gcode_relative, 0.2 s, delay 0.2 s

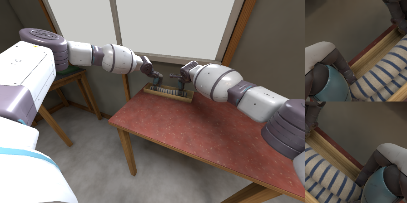R 921 294 880, 4 1 -100, 91 42 4, 15, tips 21 31 154, 23 76 156, 9 56 79. L 876 472 878, 3 0 -100, -100 1 -3, 15, tips 21 -31 154, 23 -78 155, 9 -56 79. Base. Camera 231 51 1312, 65 47 -60, 59 -81 0

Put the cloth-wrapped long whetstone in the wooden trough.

T1 G91 G1 X-1.5 Y0.2 Z5.3 A0.0 B0.0 C0.0 S0.1
T1 M100 (thumb) -0.7 -15.1 3.4
T1 M100 (index) -3.1 21.5 4.5
T1 M100 (middle) 0.0 0.8 3.9
T2 G91 G1 X-1.2 Y0.3 Z5.5 A0.0 B0.0 C0.0 S0.5
T2 M100 (thumb) -0.8 16.9 3.8
T2 M100 (index) -3.0 -20.1 4.3
T2 M100 (middle) 0.0 1.1 6.0
